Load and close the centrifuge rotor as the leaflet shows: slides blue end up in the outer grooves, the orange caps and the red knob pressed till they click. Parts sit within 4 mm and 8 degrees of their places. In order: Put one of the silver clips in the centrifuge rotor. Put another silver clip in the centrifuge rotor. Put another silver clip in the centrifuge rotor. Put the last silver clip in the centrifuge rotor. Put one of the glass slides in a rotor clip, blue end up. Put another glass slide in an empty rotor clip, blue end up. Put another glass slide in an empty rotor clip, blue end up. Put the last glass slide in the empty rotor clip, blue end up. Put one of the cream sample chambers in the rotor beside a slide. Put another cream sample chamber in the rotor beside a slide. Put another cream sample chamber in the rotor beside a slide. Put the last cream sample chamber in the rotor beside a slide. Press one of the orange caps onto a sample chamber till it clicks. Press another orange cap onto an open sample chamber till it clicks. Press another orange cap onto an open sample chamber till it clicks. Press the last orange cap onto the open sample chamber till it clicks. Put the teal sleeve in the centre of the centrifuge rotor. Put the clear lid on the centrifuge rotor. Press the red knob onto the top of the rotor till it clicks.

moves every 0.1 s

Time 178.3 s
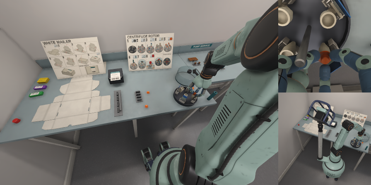C553 R594625347509600497594490467018t500483646i515509647m485509646e556512286 E483553

R500488500
R501474501
R504461507500499501500
R509458517500499502500
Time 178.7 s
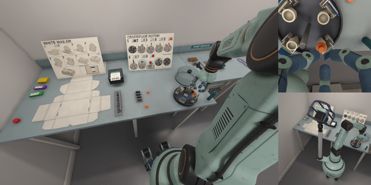C553 R596612349509600497594491468018t500483646i515509647m485509646e555510283 E483553

R518478533501500503500
R525503547501500504500
R526527548501499505500
R522542542502499504500
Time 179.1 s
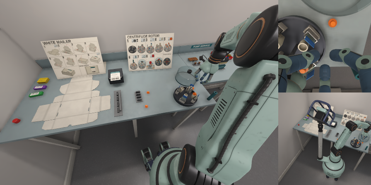C553 R604614365503600498595497468018t500483646i515509647m485509646e563518296 E483553

R515547528502500502500
R509545517501500501500
R505537509501500501500
R502527504
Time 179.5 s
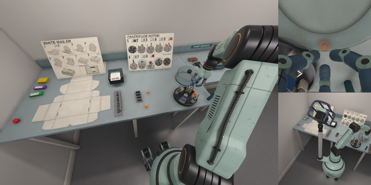C553 R609633374500600499595500468019t500483646i515509647m485509646e571528308 E483553

R500514500
hold
R500501500
hold
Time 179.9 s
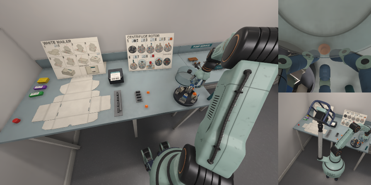C553 R609636374500600500595500468019t500483646i515509647m485509646e571529310 E483553

R500500500
hold
R500504500t500496500i503502500m497501500
R500511500
R500515499m497501500
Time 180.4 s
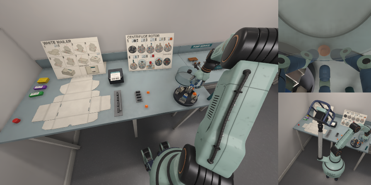C553 R609638374500600500595500468023t500480646i517510647m483510646e572530310 E483553

R500516499
R500513500
hold
hold
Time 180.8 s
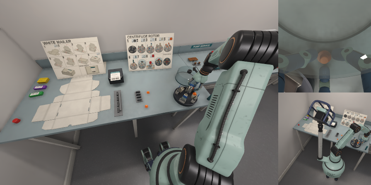C553 R609643374500600500595500468026t500479646i518511647m482510646e573532312 E483553

R500500500
hold
Rt500504500i496497500m504498500
hold
Rt500504500i495497500m504498500
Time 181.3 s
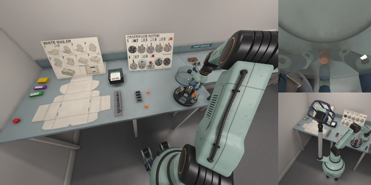C553 R609643374500600500595500468019t500483646i515508647m485509647e573532312 E483553

Rt500504500i495497500m504498500
Rt500504500i495498500m504498500
Rt500504500i495497500m504498500
Rt500502500i499500499m502499500
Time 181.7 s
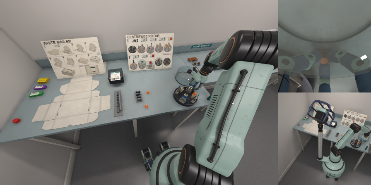C553 R609643374500600500595500468011t500486647i511506648m488507647e573532312 E483553

Rt500504498i493496496m506496496
Rt500509495i487493492m512493492
Rt500512493i483490489m517490489
R500493500
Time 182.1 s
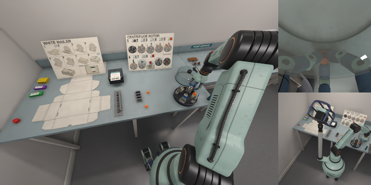C553 R609643374500600500595500468010t500488646i511506647m488507647e573532312 E483553

R500481500
R498465498500495499500t500510495m517491489
R493450494500488499500
R484450487499477498500
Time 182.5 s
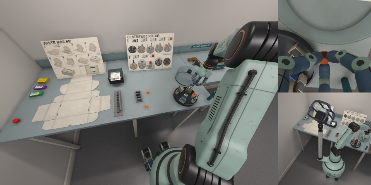C553 R607626372501600500598499481009t500488645i511506647m488507647e569526306 E483553

R476461480499464496500
R473478477500458495500
R473493478501459495500
R479506483500468496500
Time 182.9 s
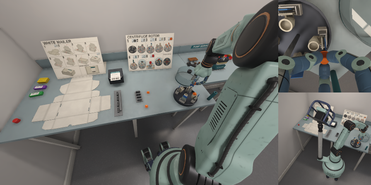C553 R596618363508600504592491539009t500488645i511506647m488507647e559515293 E483553

R488513490500480498500
R494513496500490500500
R498507498
R500502499500499500500
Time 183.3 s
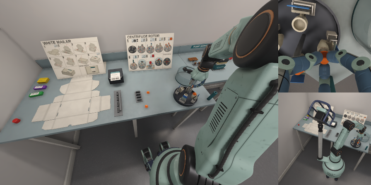C553 R593622361508600505585490551009t500488645i511506647m488507647e557514291 E483553

Rt500509495i482491489m518492489
hold
R500501500
R499504501500499500500
